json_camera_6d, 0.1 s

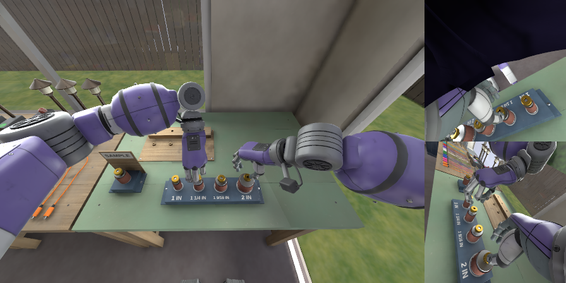R 105 94 444, -1 66 75, -72 -52 46, 31, tips 15 24 124, 24 69 125, 6 70 125, -10 40 66. L -59 95 443, 0 67 74, -13 -74 66, 31, tips 15 -24 125, 24 -69 126, 6 -70 125, -10 -40 66. Base. Head 0 48. Camera 527, 0 -67 -74
{"right": {"position": [0.105, 0.094, 0.444], "rotation": [-0.694, 0.534, -0.484, -0.720, -0.523, 0.455], "gripper": 0.031, "thumb": [0.015, 0.024, 0.124], "index": [0.024, 0.069, 0.125], "middle": [0.006, 0.070, 0.125], "ring": [-0.010, 0.040, 0.066]}, "left": {"position": [-0.059, 0.095, 0.443], "rotation": [-0.992, 0.095, -0.087, -0.129, -0.736, 0.664], "gripper": 0.031, "thumb": [0.015, -0.024, 0.125], "index": [0.024, -0.069, 0.126], "middle": [0.006, -0.070, 0.125], "ring": [-0.010, -0.040, 0.066]}, "base": [0.000, 0.000, 0.000], "head": [-0.001, 0.837]}

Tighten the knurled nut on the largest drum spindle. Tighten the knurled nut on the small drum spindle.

{"right": {"position": [0.113, 0.096, 0.446], "rotation": [-0.776, 0.467, -0.424, -0.630, -0.585, 0.511], "gripper": 0.031, "thumb": [0.015, 0.024, 0.124], "index": [0.024, 0.069, 0.125], "middle": [0.006, 0.070, 0.125], "ring": [-0.010, 0.040, 0.065]}, "left": {"position": [-0.052, 0.097, 0.446], "rotation": [-0.998, 0.044, -0.041, -0.060, -0.741, 0.669], "gripper": 0.031, "thumb": [0.016, -0.024, 0.124], "index": [0.024, -0.069, 0.125], "middle": [0.006, -0.070, 0.126], "ring": [-0.010, -0.040, 0.065]}, "base": [0.000, 0.000, 0.000], "head": [-0.001, 0.837]}
